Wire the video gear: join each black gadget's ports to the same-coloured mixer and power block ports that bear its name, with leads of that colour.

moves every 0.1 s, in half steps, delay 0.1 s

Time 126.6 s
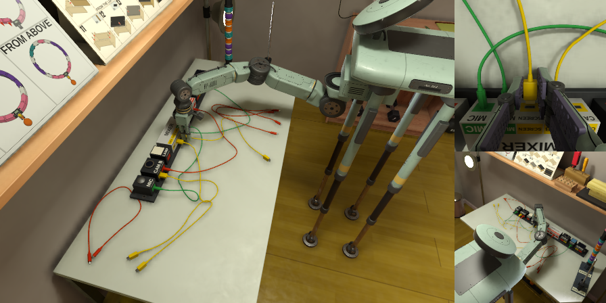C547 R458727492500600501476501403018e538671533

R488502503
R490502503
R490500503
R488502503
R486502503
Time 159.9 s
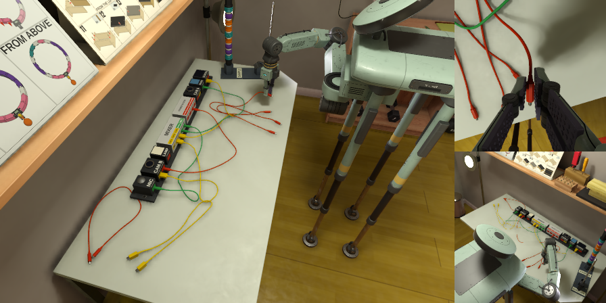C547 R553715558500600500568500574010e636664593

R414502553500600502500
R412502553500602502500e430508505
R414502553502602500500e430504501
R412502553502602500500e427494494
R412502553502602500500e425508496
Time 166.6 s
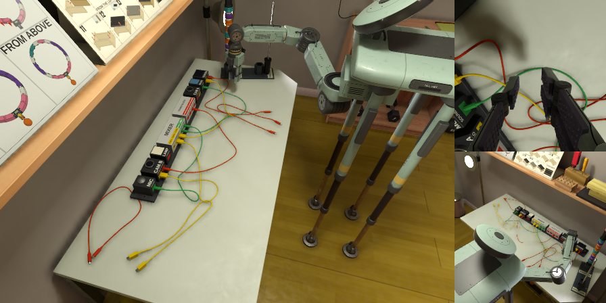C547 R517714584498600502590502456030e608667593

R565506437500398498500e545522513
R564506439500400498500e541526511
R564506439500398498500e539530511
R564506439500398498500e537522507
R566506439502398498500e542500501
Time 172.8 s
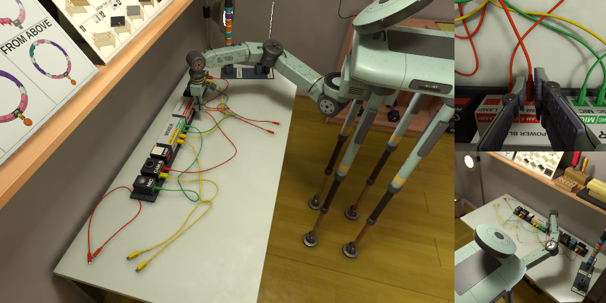C547 R470720530501600500478500403010e555666563

R481536463
R488526475
R493518485
R497510492
Re500494498
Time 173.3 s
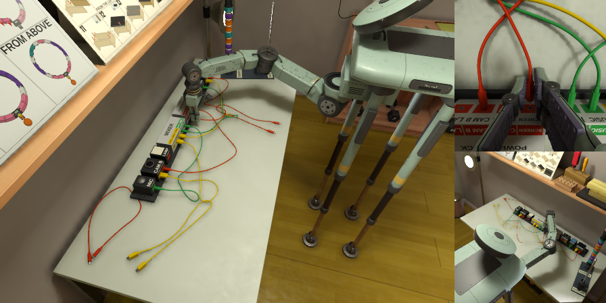C547 R466727523500600500477500403010e549671557

hold
hold
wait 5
R498500502
R494500504500500502500
R490502505
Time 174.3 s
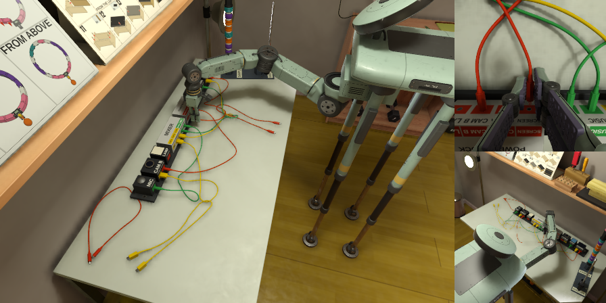C547 R466727523500600500477500403010e549670557

R490500505
R490500503
R490500503
R490500503
R488500503
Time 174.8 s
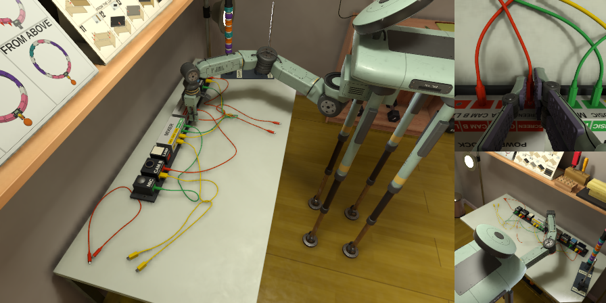C547 R463727524499600500477500403010e548671556

R486500505
R486500505
R484500505
R482500505
R482500505
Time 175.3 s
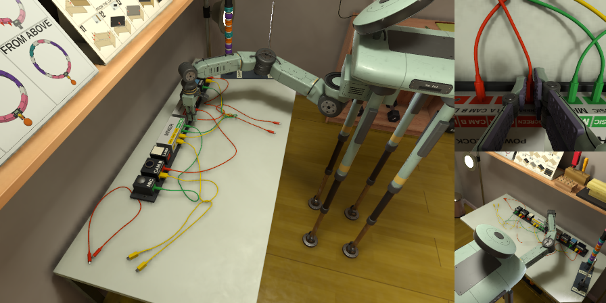C547 R462727524500600500477500403010e547672554

R478500506
R477502508
R498502502500500504500
hold
hold
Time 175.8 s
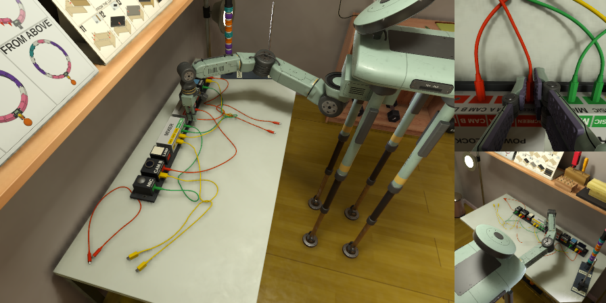C547 R462727524501600500478500403010e546672553

hold
hold
hold
R500500502502502504500
R504500500
hold
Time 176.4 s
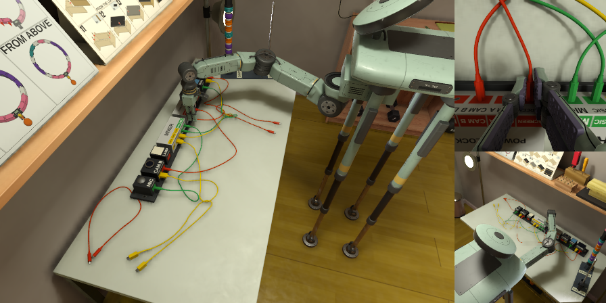C547 R462727524500600500478500403010e547672554

hold
R500500500500500500500
hold
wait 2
R500500500500500500510
R500500500500500500506
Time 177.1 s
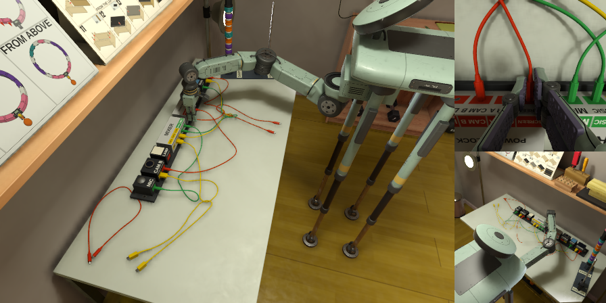C547 R462727524498600500477500403010e547672555

hold
hold
R502498500
R506478500500502498500
R510448499
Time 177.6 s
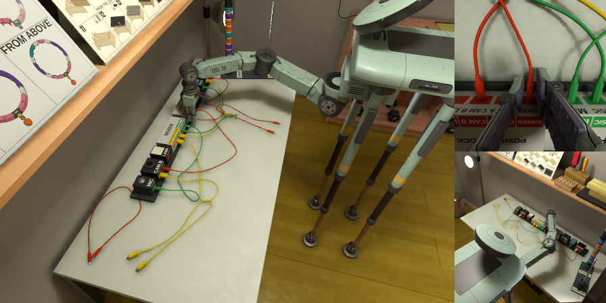C547 R462727524498600500477500403016e548672555

R512414497
R514394497e511448485
R514400497e509448481
R510424497
R504460498
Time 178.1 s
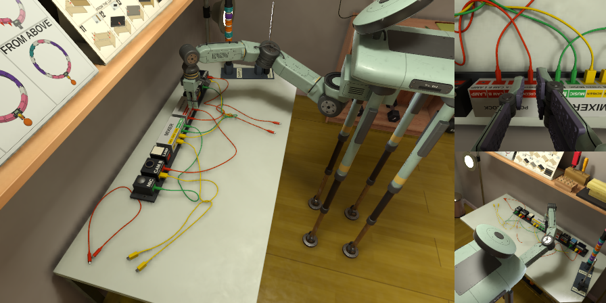C547 R465705524499600500477500403016e550662553

hold
hold
hold
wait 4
B500501500
B501504500
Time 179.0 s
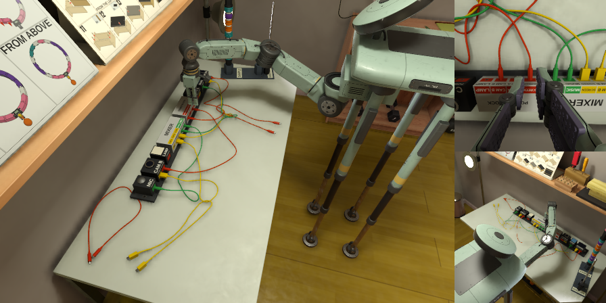C547 R465701523499600500477500403016e550660551

B501510500
B502517500
B502523500
B503527501
B503532501
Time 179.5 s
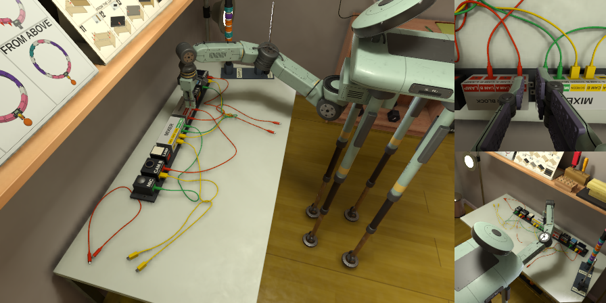C547 R462701516499600500477500403016e547660545

B504536500
B504539500
B504542501
B504543501
B505544500
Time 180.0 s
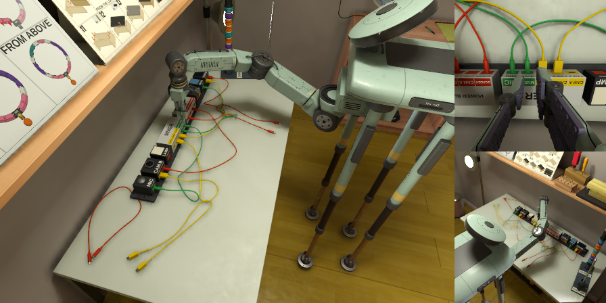C547 R454701498499600500477500403016e539660528

B505543500
B504541501
B504539501
B504536500
B503532500
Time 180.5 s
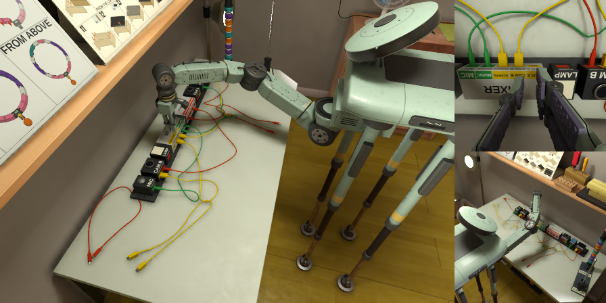C547 R445701477499600501477500403016e530660507

B503529500
B502523501
B502518500
B501511500
B501506500
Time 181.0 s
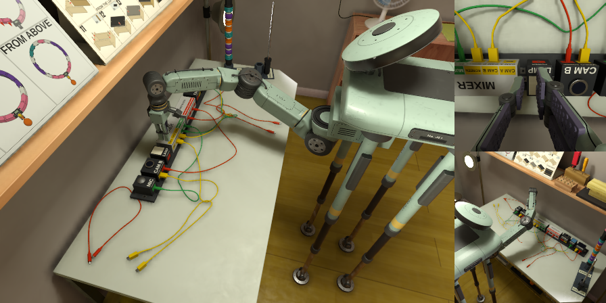C547 R440702465499600501477500403016e524660494

hold
hold
R517500509500498500514
R537500517500494500500
R565502531500478500500
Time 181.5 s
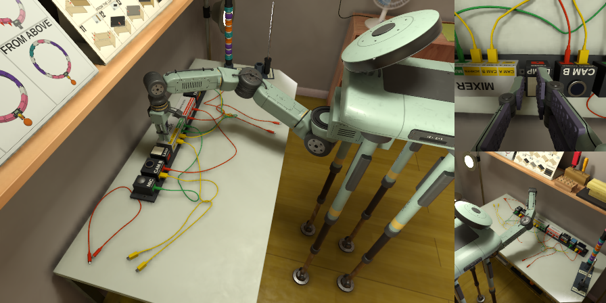C547 R442702466499600501478500402018e524660494

R588502543500460500500
R608502552500438500500e590494595
R617502555500424498500e599500591
R619504557500416498500e601512585
R623504559500412498500e604524580
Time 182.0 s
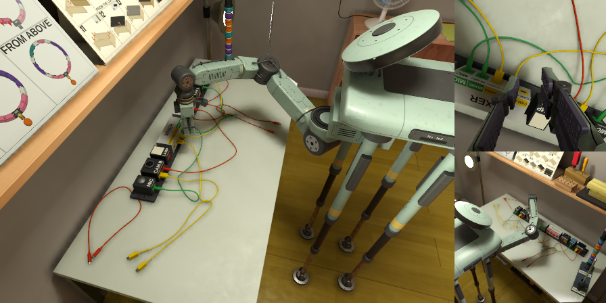C547 R467702477498600501525501403030e544658515

R621504557500412498500e604530570
R621504559500412498500e605538562
R621504559500412496500e610532552
R619504557500414496500e617516537
R619504557502412498500e630502524
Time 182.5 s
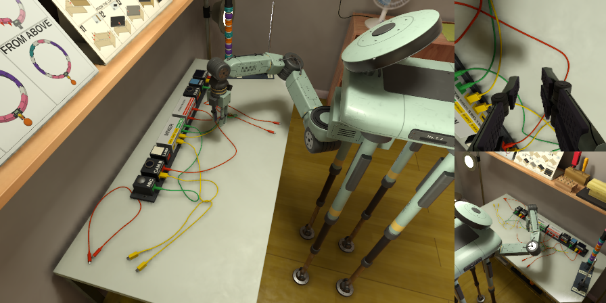C547 R498703492498600500586501449030e572666533

R621504559502412498500e641496513
R619502557502414498500e641496501
R619502557500414498500e642502491
R623504559500410498500e648498475
R621504559500412498500e646502463
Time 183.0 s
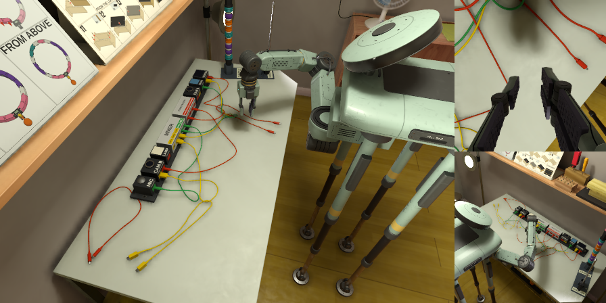C547 R529704507498600500597502523030e608667536

R621506559502412498500e642498447
R619510557502412498500e634504440
R612528554502416498500e620520439
R600550548500424498500e601554452
R569570535500444498500e564574475
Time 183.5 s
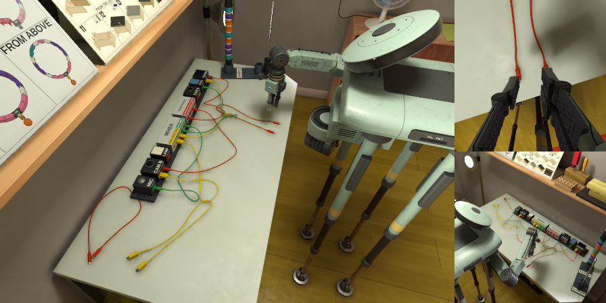C547 R561710522499600500549501587030e649672521

R535578517500466498500e533570491
R513566507502484498500e514548499
R502544502e508524499
R500520500
R500508500500500500500
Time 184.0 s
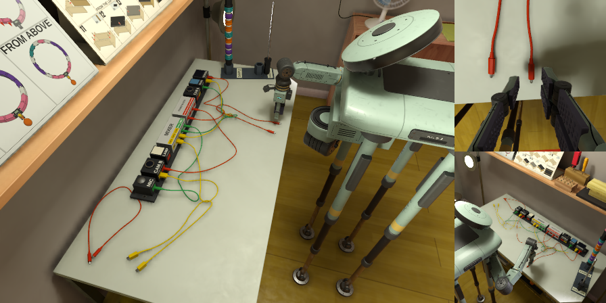C547 R566724524500600500534500594030e654683519

hold
hold
R494512502500500500491
R490526507
R488542507
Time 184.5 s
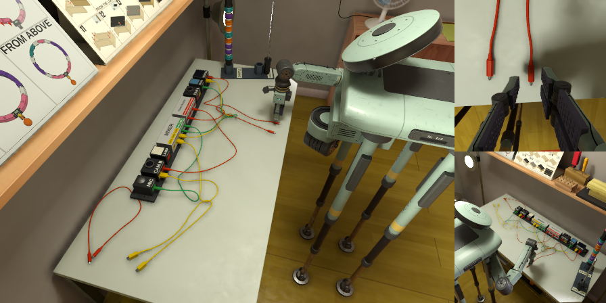C547 R565726525500600500534500594028e654684519

R490550507
R492546505500498500500e496520504
R496532502
R500516500
hold
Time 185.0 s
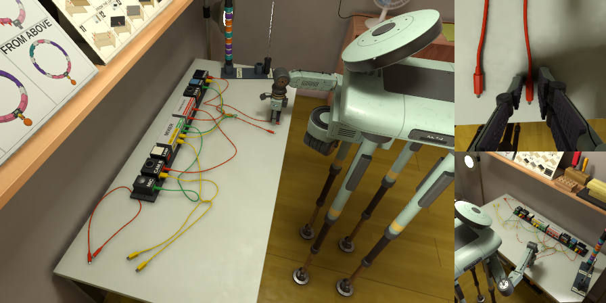C547 R563737526500600500533500594021e652689521

hold
R500498500500500500479
hold
hold
hold
hold
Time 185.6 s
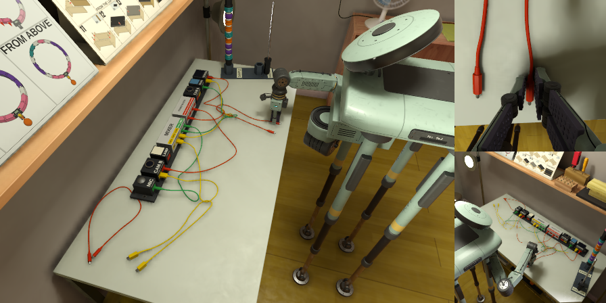C547 R564737526500600500533500594011e653690521

hold
hold
hold
R500486500
R500468500500502500500
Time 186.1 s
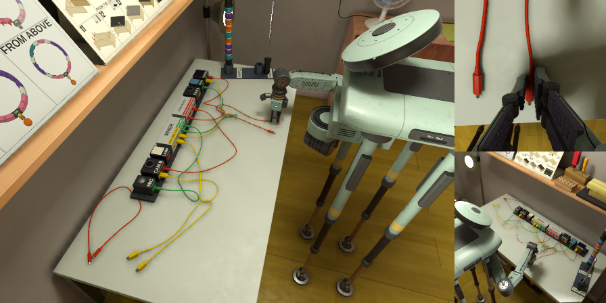C547 R564737526500600500533500594010e653690521

R496442502500510500500e490462503
R486422503500522500500e483446507
R465418509500548500500e459430517
R439428515500576500500e442416523
R415450523500596500500e422412526
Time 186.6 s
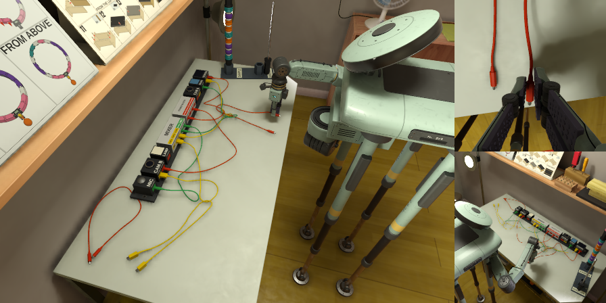C547 R560721527500600500549500587010e649679523

R402476524500600500500e412430529
R396492526500602500500e406442527
R392498526500604502500e400466530
R394500526502602502500e400486530
R396502526502602502500e400504530
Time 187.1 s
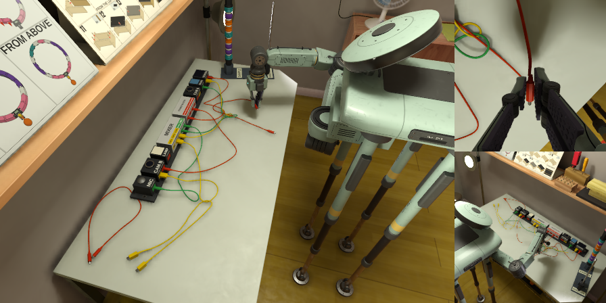C547 R533714534501600500600499507010e619662532

R396502526500602502500e400508524
R396502528500602502500e399498514
R396502528502602500500e398492504
R396502526502602500500e396508504
R394504526502602502500
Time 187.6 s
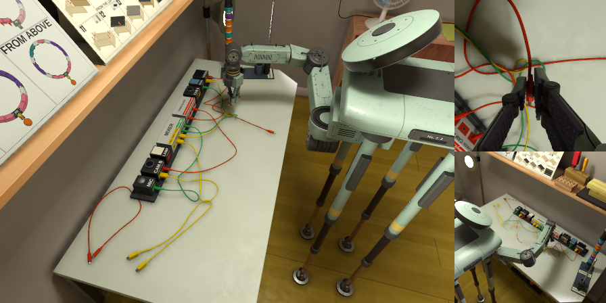C547 R508714540501600499573499432010e598661535

R396506530502600502500
R398510536502598500500e396502480
R405516541500590500500e398508476
R428530554502564502500
R455544566502538502500
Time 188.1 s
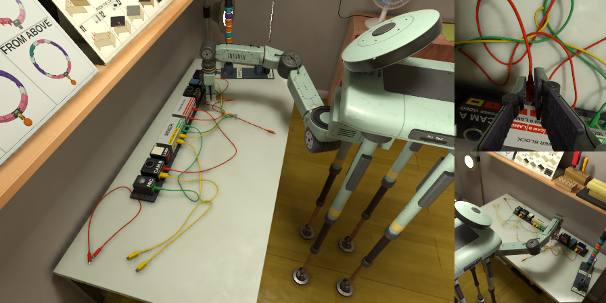C547 R482715548501600499494499400010e569663531

R479552566
R492550555
R501538538502500500500
R504526524
R503514514
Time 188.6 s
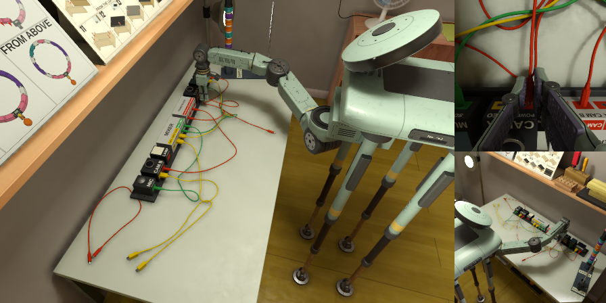C547 R475725562500600500477500403010e559672530

hold
hold
hold
R500500500
R496500500500500502500
R492500503
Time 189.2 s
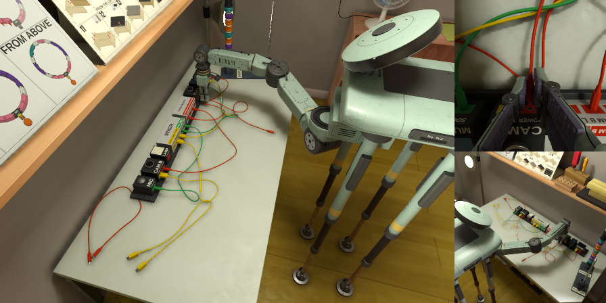C547 R475727564500600500477500403010e559673530

R490500503
R490500503
R490500501
R488500503
R486500503
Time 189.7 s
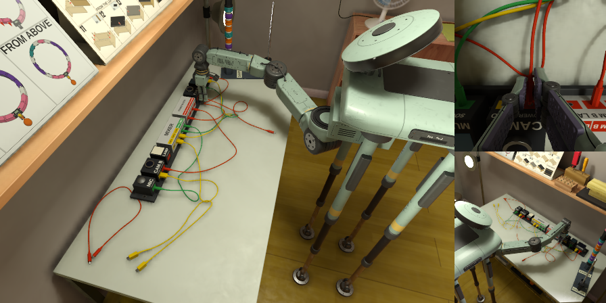C547 R474727564500600500477500403010e557674529

R484500503
R484500505
R482500505
R482500505
R480500506
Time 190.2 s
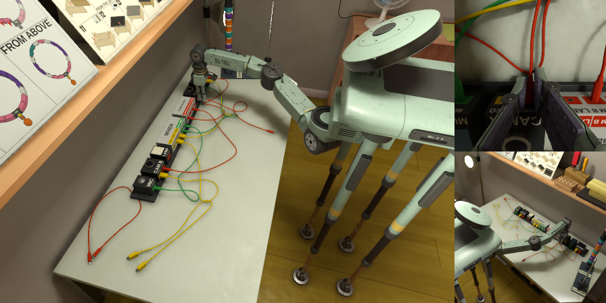C547 R472727564501600500477500403010e553674528

R476502506
R498504500500500500500
hold
hold
hold
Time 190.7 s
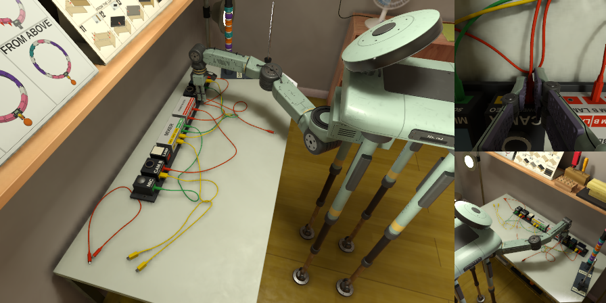C547 R472727565502600499478500403010e552675527

hold
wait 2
R500502500
R502502500
hold
R504500498
